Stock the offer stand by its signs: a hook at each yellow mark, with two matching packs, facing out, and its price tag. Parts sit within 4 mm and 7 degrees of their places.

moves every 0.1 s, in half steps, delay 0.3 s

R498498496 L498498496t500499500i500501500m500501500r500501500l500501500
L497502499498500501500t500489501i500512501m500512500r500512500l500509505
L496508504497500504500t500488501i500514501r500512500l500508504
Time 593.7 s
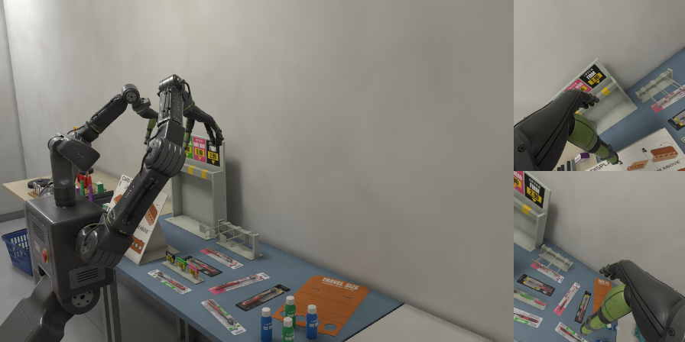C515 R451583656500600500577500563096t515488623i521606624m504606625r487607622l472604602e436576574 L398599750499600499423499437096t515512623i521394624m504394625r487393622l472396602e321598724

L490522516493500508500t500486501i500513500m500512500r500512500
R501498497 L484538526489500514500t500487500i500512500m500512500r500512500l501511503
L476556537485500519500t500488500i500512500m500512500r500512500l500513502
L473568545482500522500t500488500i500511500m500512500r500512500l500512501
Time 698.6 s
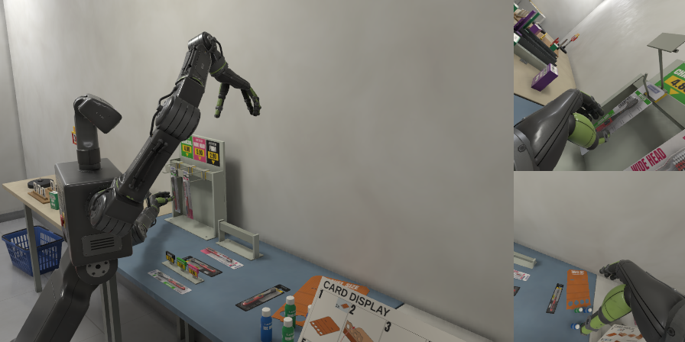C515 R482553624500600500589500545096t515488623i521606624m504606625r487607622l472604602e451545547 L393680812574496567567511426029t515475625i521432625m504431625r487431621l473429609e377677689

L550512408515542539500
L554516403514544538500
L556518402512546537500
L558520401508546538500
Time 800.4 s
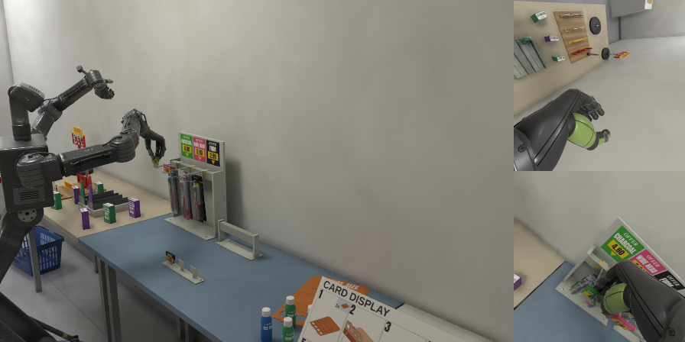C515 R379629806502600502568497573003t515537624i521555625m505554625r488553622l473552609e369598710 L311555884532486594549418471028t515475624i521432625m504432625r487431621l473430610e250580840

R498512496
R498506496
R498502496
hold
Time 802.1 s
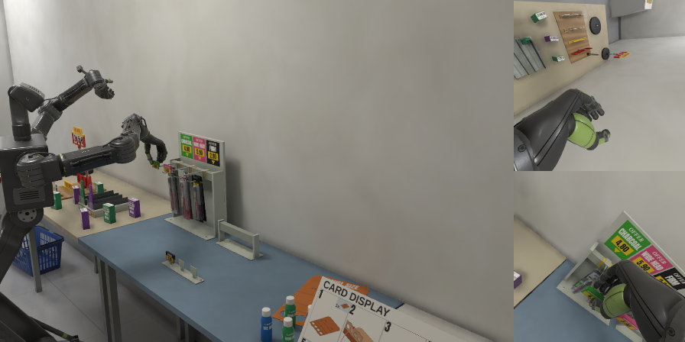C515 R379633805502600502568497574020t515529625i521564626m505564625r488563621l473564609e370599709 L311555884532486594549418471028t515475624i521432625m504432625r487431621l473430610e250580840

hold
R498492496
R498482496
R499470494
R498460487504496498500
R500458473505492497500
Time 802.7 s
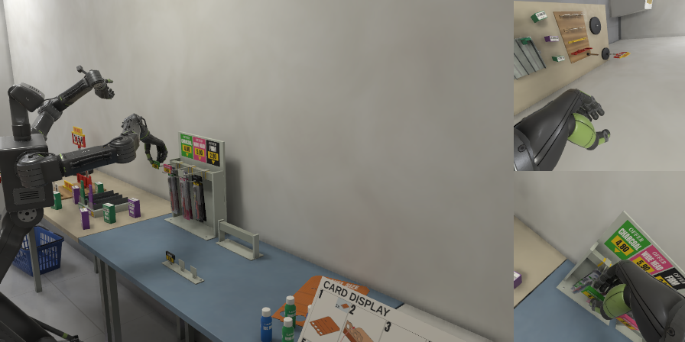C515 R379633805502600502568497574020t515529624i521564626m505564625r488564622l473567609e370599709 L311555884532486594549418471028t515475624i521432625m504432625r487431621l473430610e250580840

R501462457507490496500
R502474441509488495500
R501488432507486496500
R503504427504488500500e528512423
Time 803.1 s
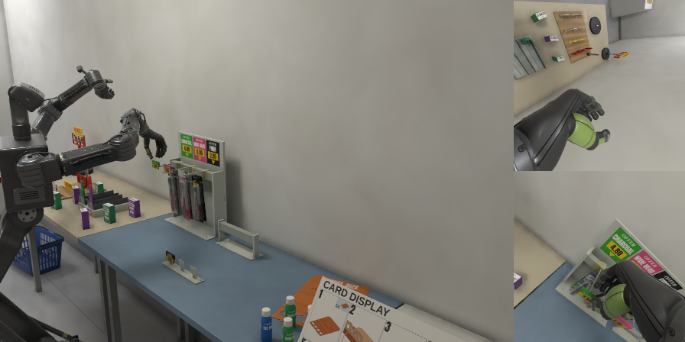C515 R379626803503600504565495575020t515529624i521564626m505564625r488564622l473567609e371596707 L311555885532486594549418471028t515475624i521432625m504432625r487431621l473430610e250580840

R503520422501490502500
R509538415499492503500
R517556409497494504500
R525570407496498506500
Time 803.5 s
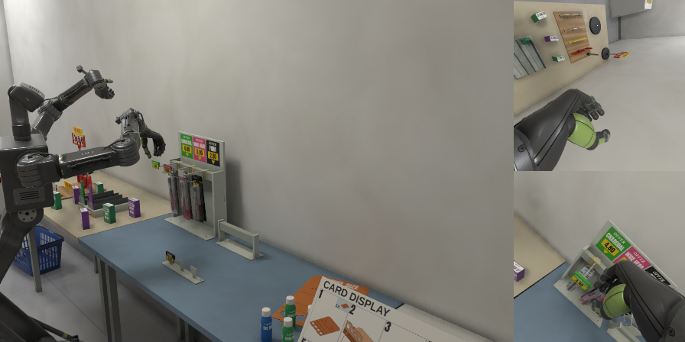C515 R380623790505599510558489581020t515529624i521564626m505564625r488564622l473567609e378598691 L312555884532486594549418471028t515475624i521432625m504432625r487431621l473430610e250580840

R534580407496502506500
R539584409496504506500e496542408
R542586409496508506500
R542584414498510505500
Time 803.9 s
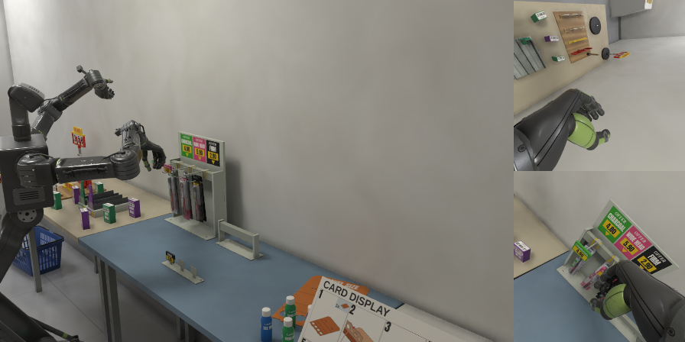C515 R384635771502600509555491583020t515529624i521564626m505564625r488564622l473567609e382607671 L311555884532486594549418471028t515475624i521432625m504432625r487431621l473430610e250580840

R543586411497510504500
R543584409497512504500
R541580408498512501500
R537580405498512501500
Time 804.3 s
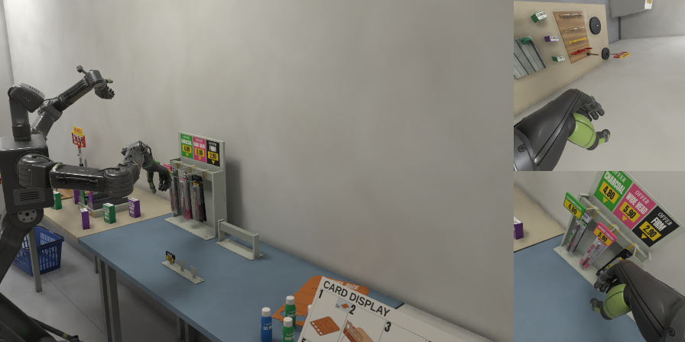C515 R393654752498600507560495580020t515529624i521564626m505564625r488564622l473567609e380616651 L311555884532486594549418471028t515475624i521432625m504432625r487431621l473430610e250581840

R534578402496512500500e465510435
R533576401496514500500e465502439
R530570404495512498500
R526564413495510498500
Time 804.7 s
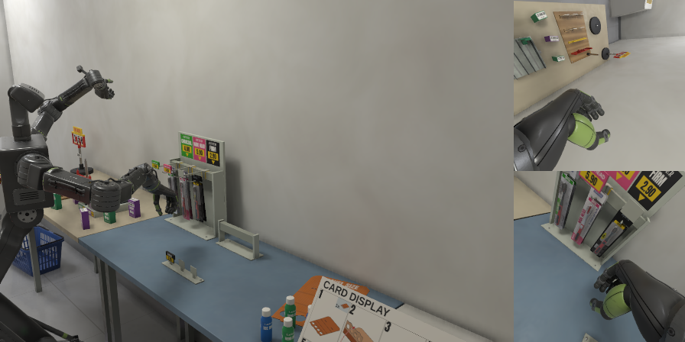C515 R401670735497600506566497575020t515529624i521564626m505564625r488564622l473567609e373623634 L311555884532486594549418471028t515475624i521432625m504432625r487431621l473430610e250581840

R518550428496508497500
R511534447496506497500
R505520466
R503510480
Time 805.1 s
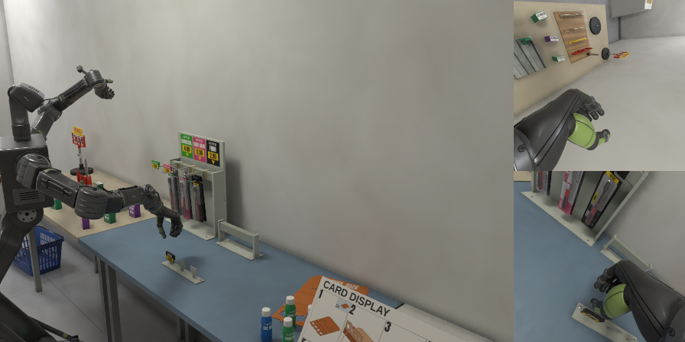C515 R409688711498600502573500569020t515529624i521564626m505564625r488564622l473567609e365624622 L312555884532486594549418471028t515475624i521432625m504432625r487431621l473430610e250580840

hold
R499498498
hold
hold
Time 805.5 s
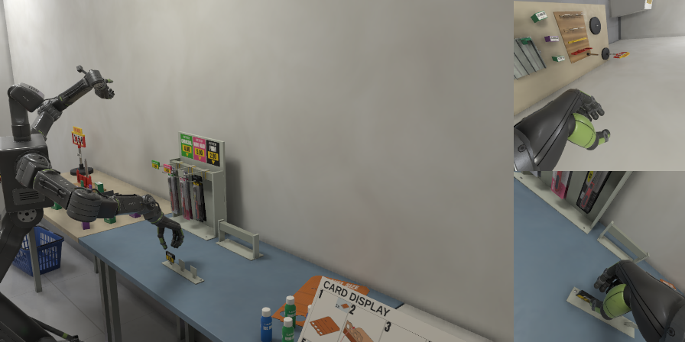C515 R411694703499600501575500567020t515529624i521564626m505564625r488564622l473567609e362624619 L312555884532486594549418471028t515475624i521432625m504432625r487431621l473430610e250580840

hold
R498498501
R499498503
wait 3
R498506501499500498500t500497501i500503500m499503500r500503500l500503500
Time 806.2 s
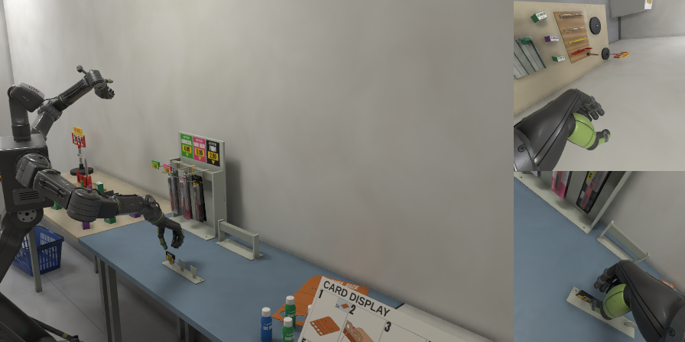C515 R411694703499600501574500567020t515529624i521564626m505564625r488564622l473567609e362624619 L312555884532486594549418471028t515475624i521432625m504432625r487431621l473430610e250580840

R498516501501500497500
R497528499501500497500
R499534498m500501500
R499530498499500498500
R499520498
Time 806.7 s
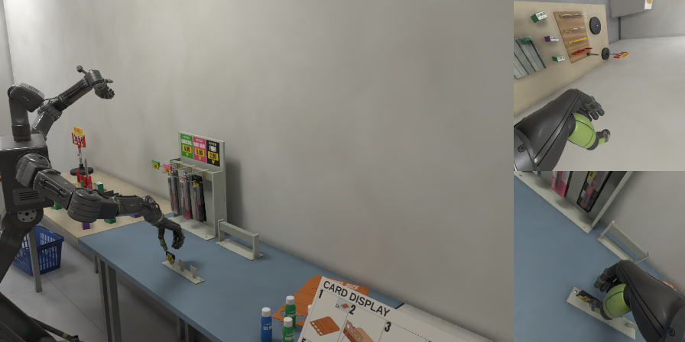C515 R411696704500600501574499567024t515527625i521566626m504566625r488567622l472569609e362625619 L312555884532486594549418471028t515475624i521432625m504432625r487431621l473430610e250580840

R498508501
hold
R499498498
hold
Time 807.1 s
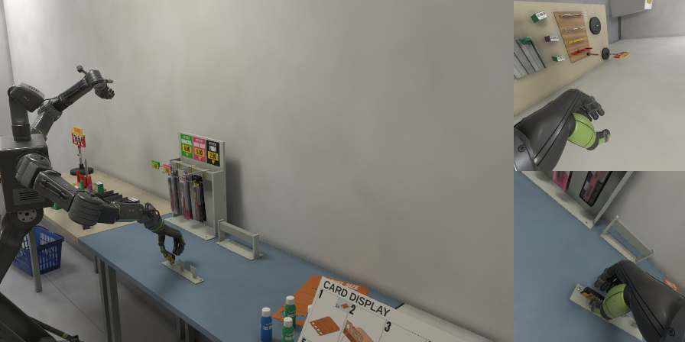C515 R411703703501600501574499567026t514526625i521567626m504567625r488567622l472570609e363628620 L312555884532486594549418471028t515475624i521432625m504432625r487431621l473430610e250580840

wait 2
Rt501507500i500494500m500495500r500495500l500495500
hold
Rt500507500i500494500m500495500r500495500l500495500
Rt500506500i500494500m500495500r500495500l500495500
Rt500506500i500494500m500495500r500495500l500495500
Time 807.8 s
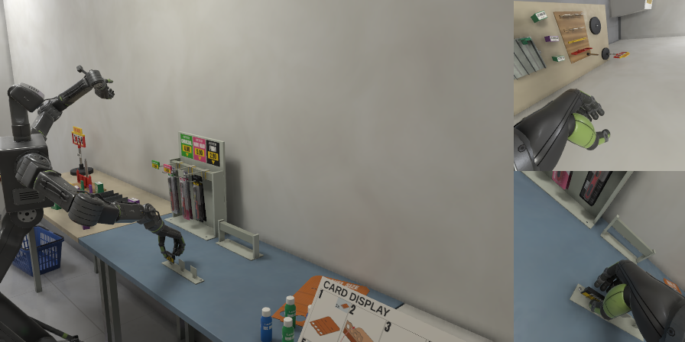C515 R411703703501600501574499567023t515528625i521566626m504566625r488566622l472569609e363628620 L312555884532486594549418471028t515475624i521432625m504432625r487431621l473430610e250580840

Rt500502499i500493499m500495500r500495500l500495500
Ri500493500m500495500r500495500l500495500
Ri500496500m500495500r500495500l500495500
Ri500499499m500495500r500495500l500495500
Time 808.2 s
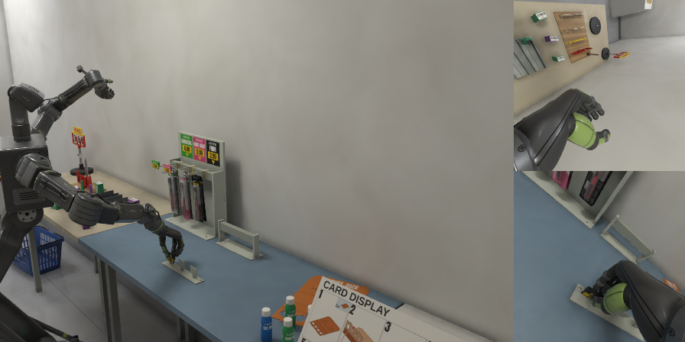C515 R411703703501600501574499567008t515535625i521558626m504559625r488559622l472562609e363628620 L312555884532486594549418471028t515475624i521432625m504432625r487431621l473430610e250580840

Rt500505498i500496498m500500499r500493500l500493500
Rt501511497i500496498m500501499
Rt502516495i500495498m500500499r500498499
Rm500498499r500496498
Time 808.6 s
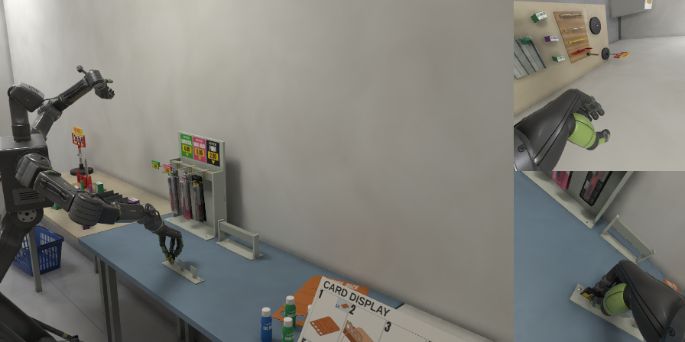C515 R411703703501600501574499567005t515533625i521552626m504553626r488553622l472555609e363628621 L312555884532486594549418471028t515475624i521432625m504432625r487431621l473430610e250580840

hold
Rt501514496r501496498
hold
hold
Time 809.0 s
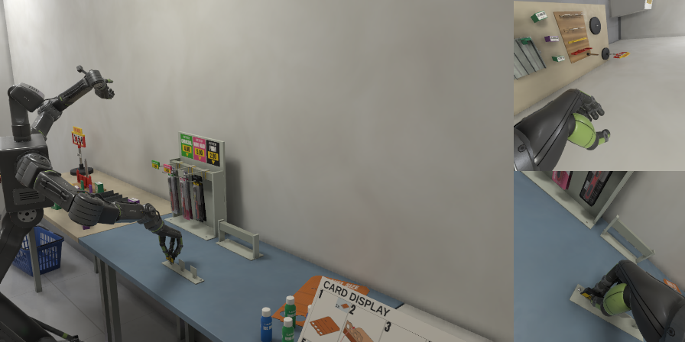C515 R411703704501600501574499567003t515534625i521551626m504553624r487552623l472550609e363628621 L312555884532486594549418471028t515475624i521432625m504432625r487431621l473430610e250580840

R496490497
R496478497
R497466499
R498456501
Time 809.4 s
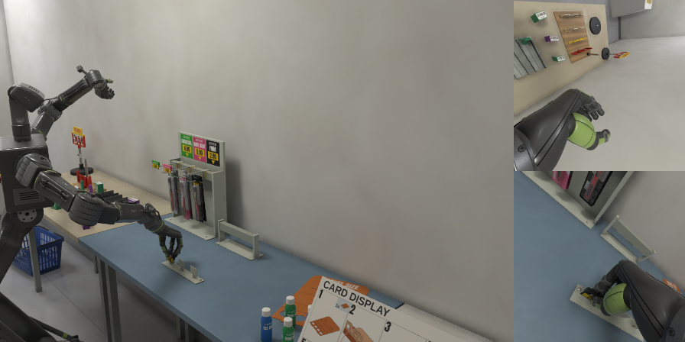C515 R411703703501600501574499567003t515534625i521551626m504553624r487552623l472550609e363628620 L312555884532486594549418471028t515475624i521432625m504432625r487431621l473430610e250580840

R501446506
R503440519502500499500
R507428537
R509418554504500498500e527482531
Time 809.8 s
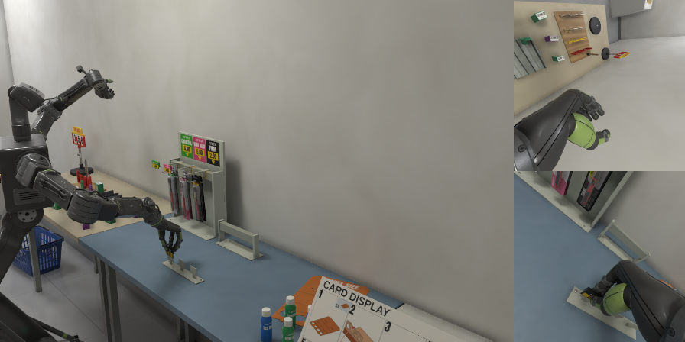C515 R411696703501600501575499567003t515534625i521551626m504553624r488551622l472550609e362626619 L311555884532486594549418471028t515475624i521432625m504432625r487431621l473430610e250580840

R509406567e534478541
R506402573504498498500e538480553
R502398575504496498500e537478555
R501398573501496497500
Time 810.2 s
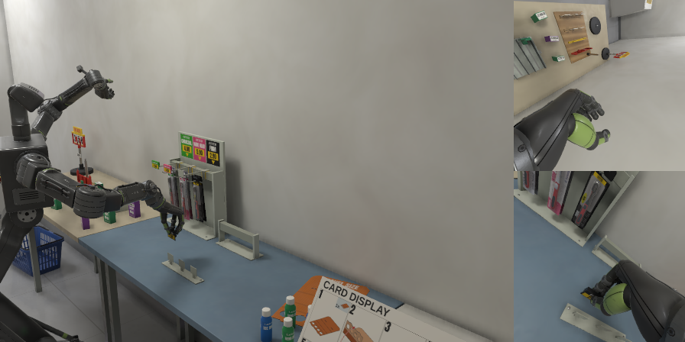C515 R413679713502600502575497567003t515534625i521551626m504553624r488551622l472550609e365623622 L312555884532486594549418471028t515475624i521432625m504432625r487431621l473430610e250580840

R498398571501496497500
R495396570501496497500
R491398567
R488396569499498498500e522452574
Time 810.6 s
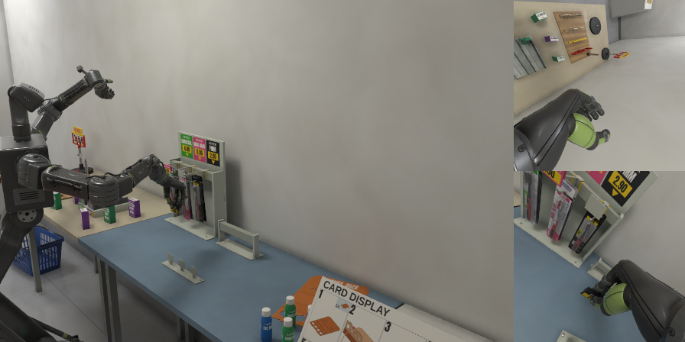C515 R414658729504600504573495568003t515534625i521551626m504553624r488551622l472550609e373617634 L311555884532486594549418471028t515475624i521432625m504432625r487431621l473430610e250580840

R485404573500498500500e519450582
R485410577500498500500e513450583
R492434573499500503500
R500456567497502504500
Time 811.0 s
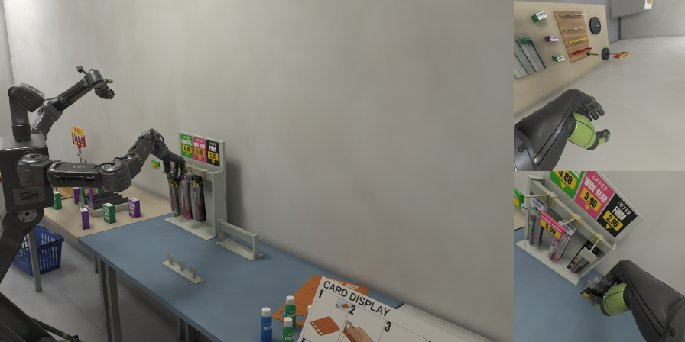C515 R412636745505600503571494570003t515534625i521551626m504553624r488551622l472550609e379609649 L312555884532486594549418471028t515475624i521432625m504432625r487431621l473430610e250580840

R510480555497504504500
R517494543499504503500
R518504527500504500500
R515504512
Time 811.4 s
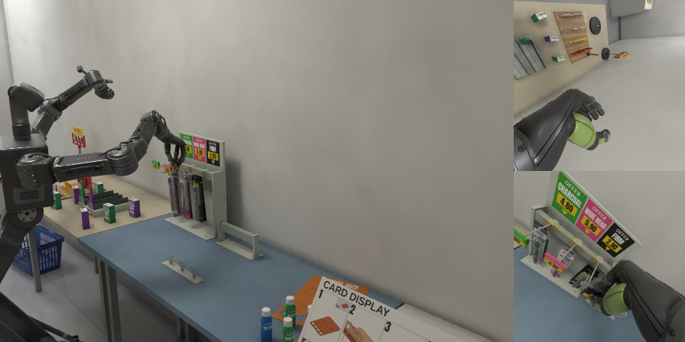C515 R411623761502600502572497570003t515534625i521551626m504553624r488551622l472550609e381600668 L311555884532486594549418471028t515475624i521432625m504432625r487431621l473430610e249580841

R508502503
hold
hold
hold
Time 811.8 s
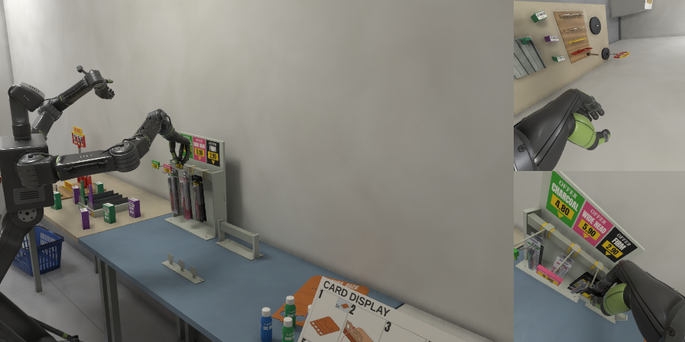C515 R415624767502600501573498568003t515534625i521551626m504553624r488551622l472550609e381599677 L311555884532486594549418471028t515475624i521432625m504432625r487431621l473430610e249580841

R499498498
hold
R498502496500498500500
R497508495
R497514495498498501500
R498518496
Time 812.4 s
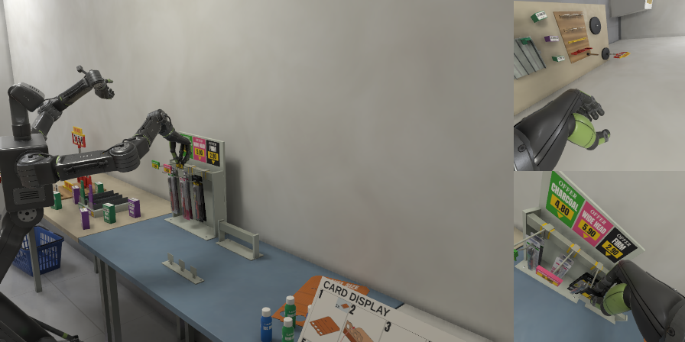C515 R415624767502600501573498568003t515534625i521551626m504553624r488551622l472550609e381599677 L311555884532486594549418471028t515475624i521432625m504432625r487431621l473430610e249580841

R502514499500498500500
R505506502
R503504501
R499506498
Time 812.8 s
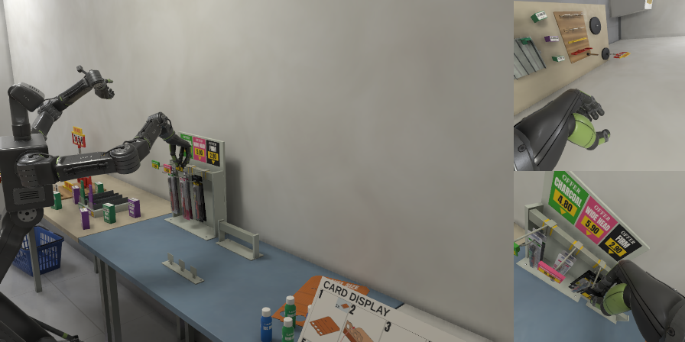C515 R415628767501600500572499569003t515534625i521551626m504553624r488551622l472550609e381601677 L311555884532486594549418471028t515475624i521432625m504432625r487431621l473430610e249580841

R498510496
R500514496
R500516496
R498516496
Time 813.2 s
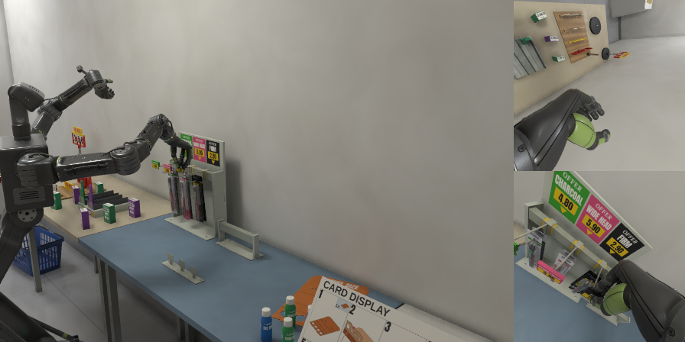C515 R415629767502600500572499569003t515534625i521551626m504553624r488551622l472550609e381602677 L311555884532486594549418471028t515475624i521432625m504432625r487431621l473430610e249580841

R498512496
R498506496
R498502496
hold
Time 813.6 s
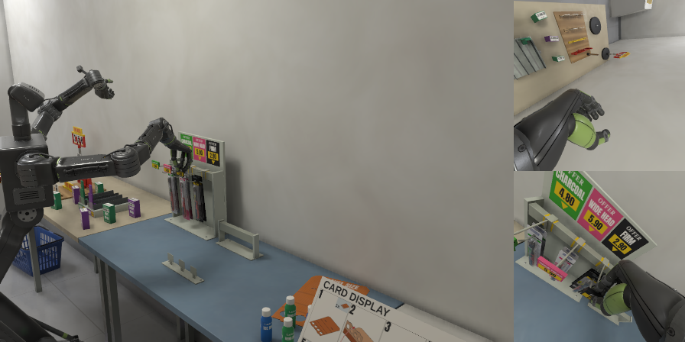C515 R415633767501600500572499569003t515534625i521551626m504553624r488551622l472550609e381604676 L311555884532486594549418471028t515475624i521432625m504432625r487431621l473430610e249580841

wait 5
R499496494t501515495i500496498m501500500
hold
R498498496
hold
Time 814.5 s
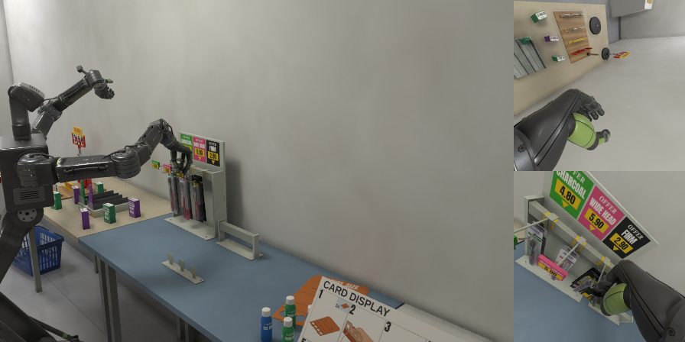C515 R415634767501600500572499569003t515534625i521551626m504553624r488551622l472550609e381604676 L311555884532486594549418471028t515475624i521432625m504432625r487431621l473430610e249580841

Rt500511497i499498500
Rt500504499i500499500r500499500
Rt500499500i500501500m500501500r500501500l500501500
Rt500496500i500502500m500503500r500503500l500504500
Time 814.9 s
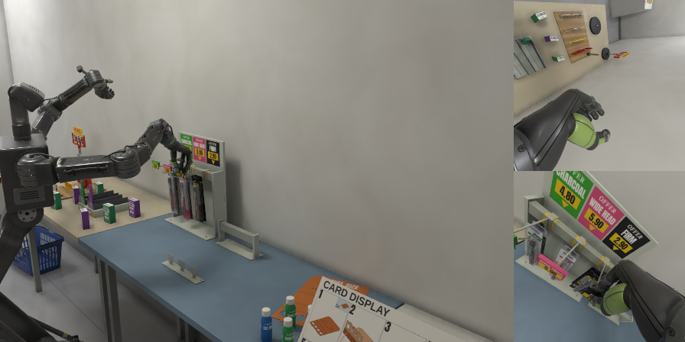C515 R415634767502600500572499569003t515534625i521551626m505553624r488551622l472550609e381604676 L311555884532486594549418471028t515475624i521432625m504432625r487431621l473430610e249580841

Rt500495500i500508501m500505500r500503499l500505500
Rt500492499i500516499m500509500r500513500l500514500
Rt500496500i500516499m500508501r500511500
Rt499500500i500510499l500508500
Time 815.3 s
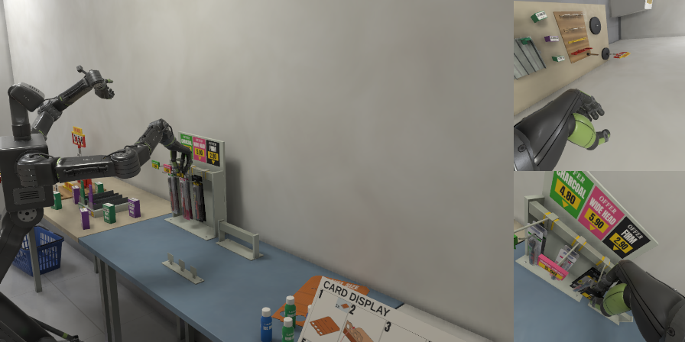C515 R415634767502600500572499569006t515532625i521552626m505554624r488552622l472551609e381604676 L311555884532486594549418471028t515475624i521432625m504432625r487431621l473430610e249580841

Rt500503500i500501499l501504500
hold
Rm499501500
Ri500499500l500501500
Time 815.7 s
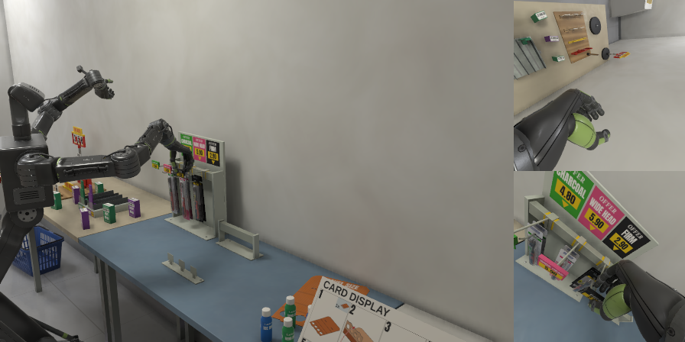C515 R415634767501600500572499569024t515527625i521567626m505563625r488564622l472564609e381604676 L311555884532486594549418471028t515475624i521432625m504432625r487431621l473430610e249580841

R498496496
R498488496
R500476496
R503462492499500498500e497476504
R507454483e497472499
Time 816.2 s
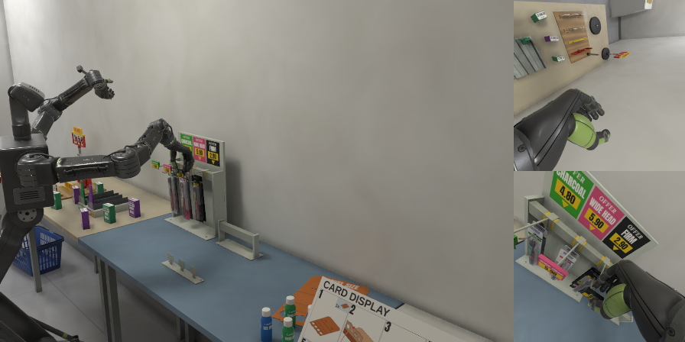C515 R415634767501600500572499569021t515529624i521565625m504565625r488564622l473567609e381604676 L311555884532486594549418471028t515475624i521432625m504432625r487431621l473430610e249580841

R521456458497500499500e499478485
R536470430493502499500e500484469
R543494402487504505500
R541518385482504513500
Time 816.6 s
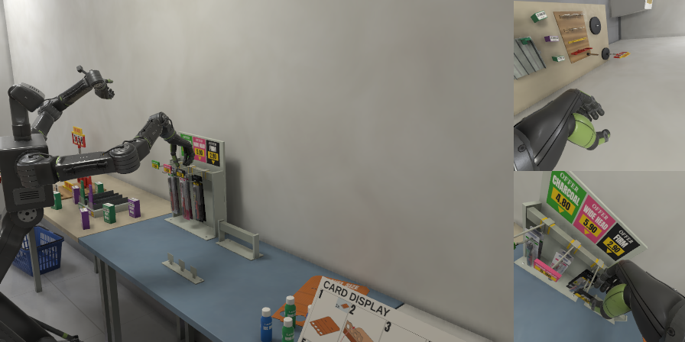C515 R417626765502600499572499569021t515529624i521565625m504565625r488564622l473567609e381600675 L311555884532486594549418471028t515475624i521432625m504432625r487431621l473430610e249580840

R535534379480504519500
R527542381479504520500
R518544385480504522500e495508455
R512542391481504521500
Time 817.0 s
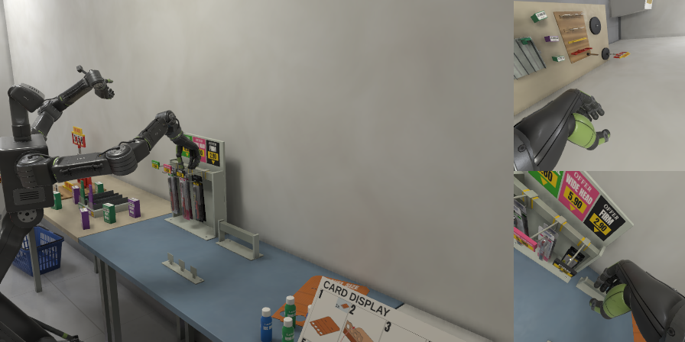C515 R426626743496599489574510567021t515529624i521565625m504565625r488564622l473567609e381599666 L311555884532486594549418471028t515475624i521432625m504432625r487431621l473430610e250580840

R510532405485504519500
R505526426489502514500
R503518449492502511500
R500510469
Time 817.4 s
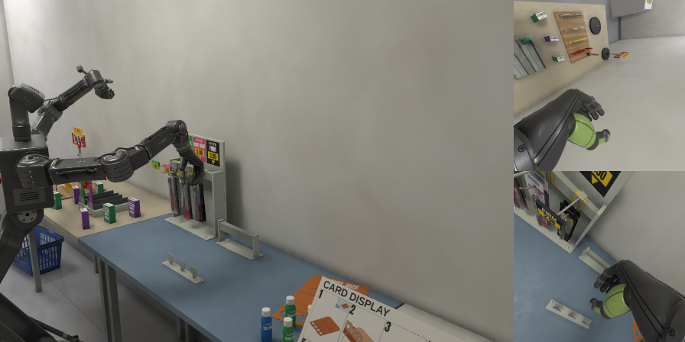C515 R430636718481595475572531562021t515529624i521565625m504565625r488564622l473567609e380602655 L311555884532486594549418471028t515475624i521432625m504432625r487431621l473430610e250581840

R498502487499500503500
hold
hold
hold
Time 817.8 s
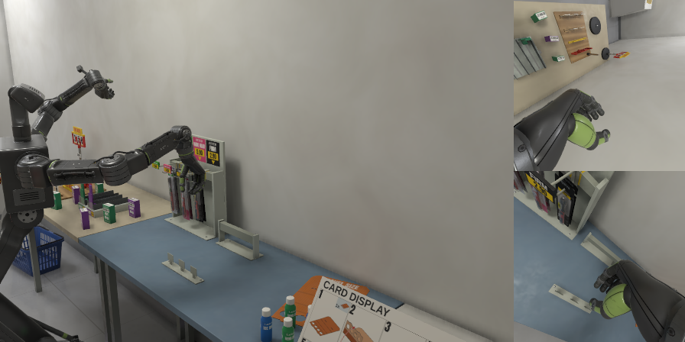C515 R430639708474592471571539559021t515529624i521565625m504565625r488564622l473567609e379603650 L312555884532486594549418471028t515475624i521432625m504432625r487431621l473430610e250581840

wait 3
R497500499
hold
hold
R499498498
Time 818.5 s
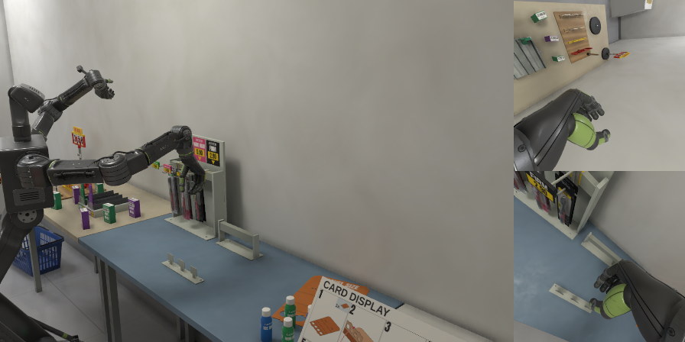C515 R430639708474592471570539559021t515529624i521565625m504565625r488564622l473567609e379604650 L312555884532486594549418471028t515475624i521432625m504432625r487431621l473430610e250581840

B500499500
B501496500
B502491500
R500498496500500500500 B503486500
B504482500
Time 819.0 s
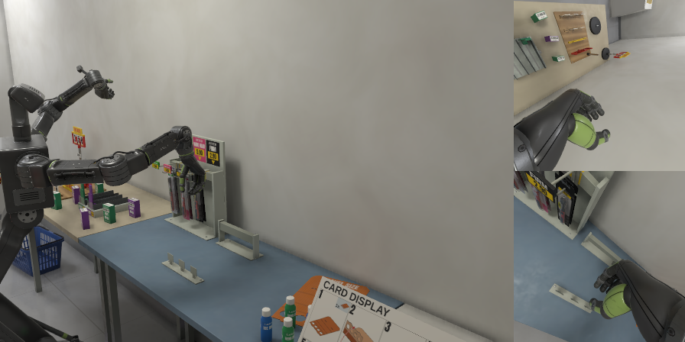C515 R430640708474592471571539559021t515529624i521565625m504565625r488564622l473567609e379604650 L312555884532486594549418471028t515475624i521432625m504432625r487431621l473430610e250581840

B505478500
B506473500
B507469500
B508465500
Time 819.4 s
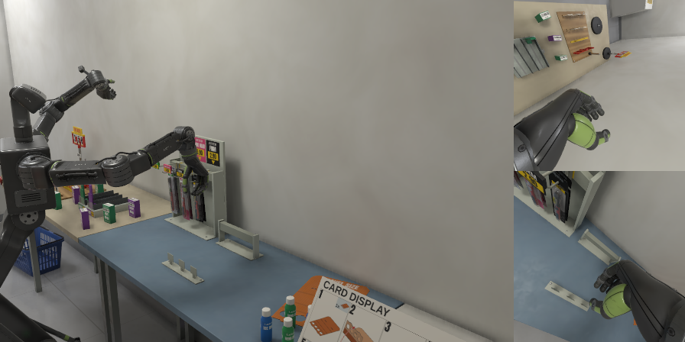C515 R435639703474592471571539559021t515529624i521565625m504565625r488564622l473567609e383604646 L316555879532486594549418471028t515475624i521432625m504432625r487431621l473430610e254581836

B509461500
B509458500
B510454500
B511451500
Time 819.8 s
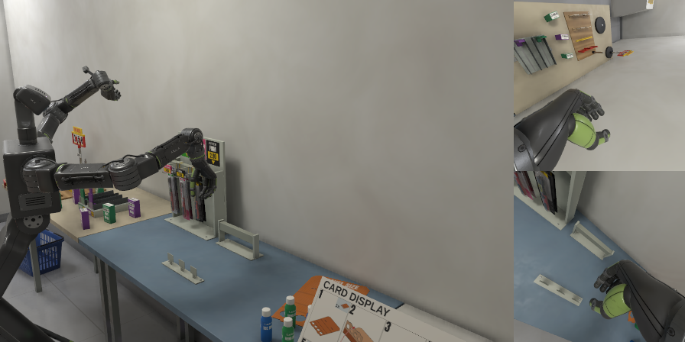C515 R444639692474592471571539559021t515529624i521565625m504565625r488564622l473567609e392604636 L325555868532486594549418471028t515475624i521432625m504432625r487431621l473430610e262581825

B512448500
B513445500
B513442500
B513439500
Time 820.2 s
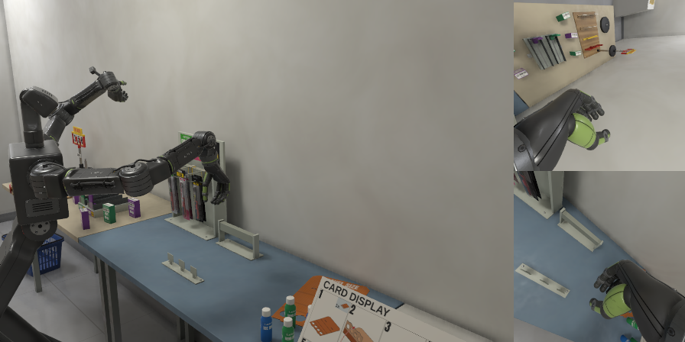C515 R457639675474592471571539559021t515529624i521565625m504565625r488564622l473567609e405604620 L338555851532486594549418471028t515475624i521432625m504432625r487431621l473430610e275581810

B514437500
B515435500
B515434500
B515433500
